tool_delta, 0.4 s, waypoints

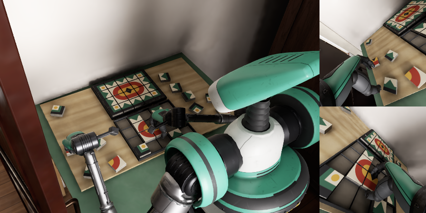R 67 1039 850, 4 100 8, -52 -4 85, 52, tips 16 12 124, 24 80 125, 6 80 125, -10 43 56, -22 42 51. L -206 960 662, 0 100 0, 53 0 -84, 58, tips 15 -10 124, 24 -83 125, 6 -83 126, -10 -40 66, -21 -39 60. Base. Camera 1070, 5 72 69, 100 -7 0

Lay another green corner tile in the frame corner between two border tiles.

R500500498500500500505t500498500i500502500m500503500r500498506l501497507 L500500500500500500501t500500500i500500500m500500500r500500499l500500500 B500500500
